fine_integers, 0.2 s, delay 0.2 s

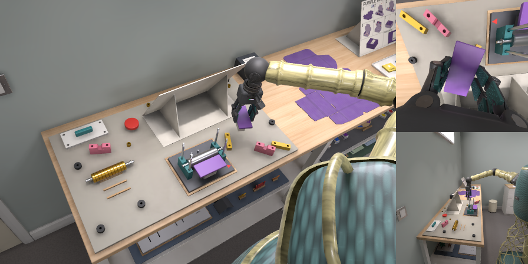R 603 -511 162, 0 0 -100, 52 86 0, 55. Base. Camera 130 248 1097, 43 -46 -78, -65 -76 10
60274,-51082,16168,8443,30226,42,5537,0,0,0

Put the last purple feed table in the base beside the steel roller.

61162,-46197,23552,12699,28744,-7,4354,0,-4,-2
